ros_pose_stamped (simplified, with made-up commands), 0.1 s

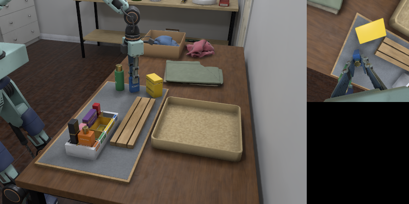R 562 240 868, 0 1 -100, 63 -78 0, 22. Camera 866 -873 1420, -16 85 -51, 98 20 2
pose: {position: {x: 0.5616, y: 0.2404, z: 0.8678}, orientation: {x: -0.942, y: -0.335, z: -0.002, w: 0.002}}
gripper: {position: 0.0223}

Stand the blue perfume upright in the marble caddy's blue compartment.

pose: {position: {x: 0.5590, y: 0.2145, z: 0.8908}, orientation: {x: -0.953, y: -0.301, z: -0.002, w: 0.002}}
gripper: {position: 0.0176}
